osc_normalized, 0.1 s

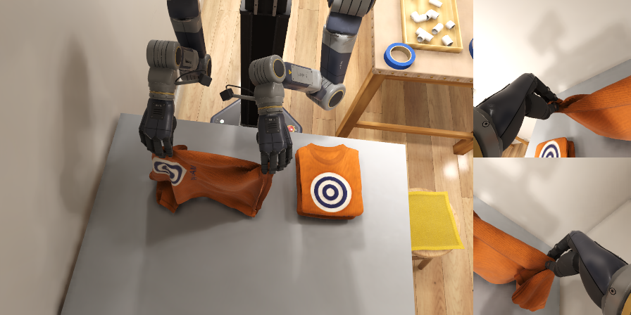R 465 -197 1076, 34 0 -94, 94 0 34, 0, tips 15 37 125, 21 51 126, 6 52 126, -12 47 122, -27 49 109. L 479 58 1072, 45 10 -89, -87 -18 -46, 0, tips 14 -38 124, 21 -50 126, 5 -48 125, -13 -47 121, -28 -49 109. Base. Camera 797 34 1890, -38 -6 -92, -13 99 -1

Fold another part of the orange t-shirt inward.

[-0.001, 0.002, 0.003, 0.000, 0.000, 0.000, 1.00, 0.000, 0.000, 0.000, 0.000, 0.000, 0.000, 0.000, 0.000, 0.000, 0.000, 0.000, 0.000, 0.000, 0.000, 0.000, 0.002, 0.001, 0.003, 0.001, -0.004, 0.001, 1.00, 0.000, 0.000, 0.000, 0.000, 0.000, 0.000, 0.000, 0.000, 0.000, 0.000, 0.000, 0.000, 0.000, 0.000, 0.000, 0.000, 0.000, 0.000]
